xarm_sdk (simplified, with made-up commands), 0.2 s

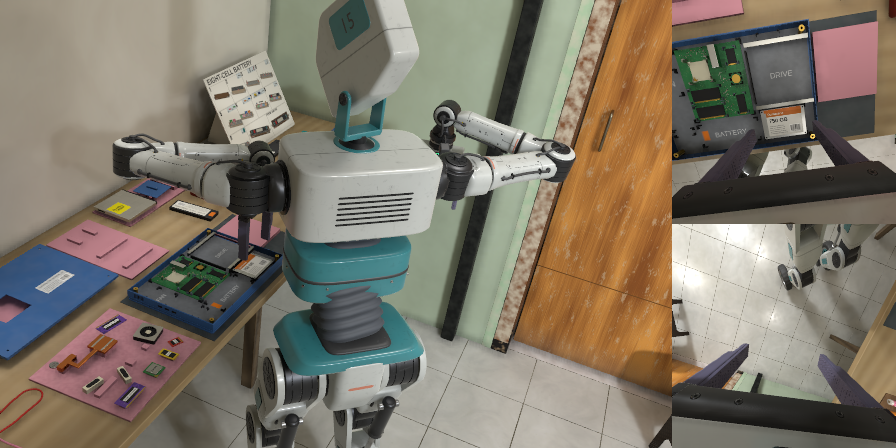R 304 -355 175, 0 0 -100, 54 84 0, 128. L 290 149 84, 0 0 -100, 72 -70 0, 104. Base. Camera -1197 575 1094, 79 -34 -51, -33 -94 12
right.set_servo_cartesian([304.4, -354.7, 174.6, -179.8, 0.2, 147.0])
right.set_gripper_position(850)
left.set_servo_cartesian([290.3, 148.8, 83.7, 179.8, 0.1, 45.8])
left.set_gripper_position(692)
base.move(0.0, 0.0, 0.0)

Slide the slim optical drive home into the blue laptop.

left.set_servo_cartesian([290.3, 148.8, 83.8, 179.8, 0.1, 45.8])
base.move(0.0, 0.0, -1.3)
